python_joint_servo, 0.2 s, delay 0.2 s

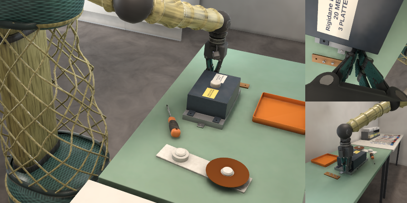R joints 83 13 71 85 -95 -69 -16, 737 111 873, 0 0 -100, -100 0 0, 8. Torso joints 810. Camera 1088 -1362 1701, -32 78 -54, 92 40 3
arm.servo_j([1.448, 0.231, 1.231, 1.484, -1.665, -1.196, -0.276])
arm.gripper.move(0.008)
torso.move(0.810)

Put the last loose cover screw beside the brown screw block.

arm.servo_j([1.457, 0.180, 1.277, 1.364, -1.613, -1.247, -0.069])
arm.gripper.move(0.000)
